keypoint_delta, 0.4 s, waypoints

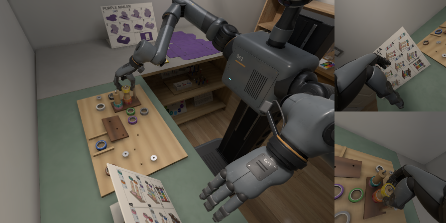R -179 542 694, 1 100 -1, -100 1 8, 37, tips 16 19 123, 26 73 124, 6 72 124, -13 42 57. L 159 391 152, 0 100 0, 90 0 44, 96, tips 17 13 122, 29 -106 123, 6 -107 125, -18 -107 121. Base. Camera 660, 4 71 70, 100 -5 0

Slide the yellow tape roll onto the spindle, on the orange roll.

R500548501485500501514500498t501511498i500495499m500496499r500499501 L500500500 B500500500
